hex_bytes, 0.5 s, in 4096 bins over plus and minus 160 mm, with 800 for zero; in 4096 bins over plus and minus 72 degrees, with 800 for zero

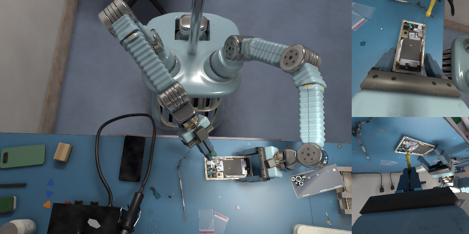R 119 830 173, 52 60 -60, 76 -1 65, 8. L 238 907 146, -74 67 -2, -3 0 100, 77. Camera 930, 1 94 34, 100 -1 0

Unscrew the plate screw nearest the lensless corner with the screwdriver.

7F081D804B947FCA99FF8802801802800800800485
